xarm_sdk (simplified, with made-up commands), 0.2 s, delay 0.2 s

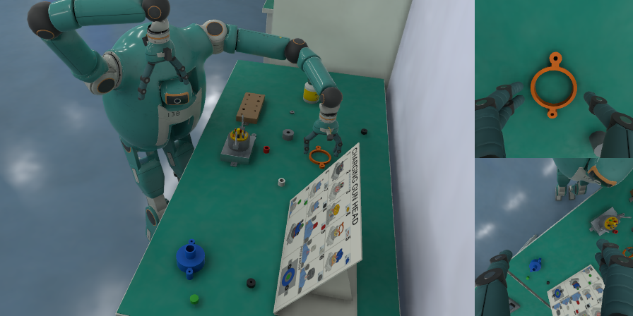R 322 -187 395, 0 0 -100, 0 100 0, 126, tips 0 -75 146, 12 74 147, -12 74 147. L 560 328 34, 0 0 -100, -67 -74 0, 94, tips 0 56 145, 12 -55 147, -12 -54 147. Base. Camera 1288 -791 1067, -56 53 -64, 67 74 3
right.set_servo_cartesian([321.9, -187.0, 395.1, -180.0, 0.3, -180.0])
right.set_gripper_position(850)
right.move_thumb(0.0, -74.9, 145.6)
right.move_index(11.5, 73.6, 146.7)
right.move_middle(-11.5, 73.6, 146.7)
left.set_servo_cartesian([560.2, 328.3, 34.5, -179.9, -0.1, -42.2])
left.set_gripper_position(630)
left.move_thumb(0.0, 55.9, 145.3)
left.move_index(11.5, -55.0, 146.6)
left.move_middle(-11.5, -54.4, 146.5)
base.move(0.0, 0.0, 0.0)

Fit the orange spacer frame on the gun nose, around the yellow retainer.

right.set_servo_cartesian([322.0, -187.1, 395.1, -180.0, 0.3, -180.0])
left.set_servo_cartesian([560.4, 327.5, 16.7, -179.9, -0.1, -42.2])
left.set_gripper_position(632)
left.move_thumb(0.0, 56.0, 145.2)
left.move_index(11.5, -55.1, 146.1)
left.move_middle(-11.5, -54.7, 146.5)
